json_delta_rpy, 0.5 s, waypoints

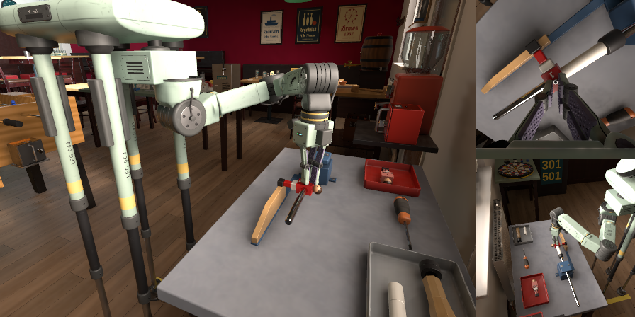R 602 10 878, -1 0 -100, 58 81 -1, 8. Base. Camera 699 -639 1177, -39 85 -36, 91 41 -1

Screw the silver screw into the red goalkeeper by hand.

{"arm": {"position": {"x": 0.7, "y": -0.4, "z": 0.0}, "rotation": {"roll": -0.1, "pitch": -0.2, "yaw": 0.3}, "grip": 0.13}, "base": {"forward": -0.4, "left": 0.2, "turn_left": 0.0}}
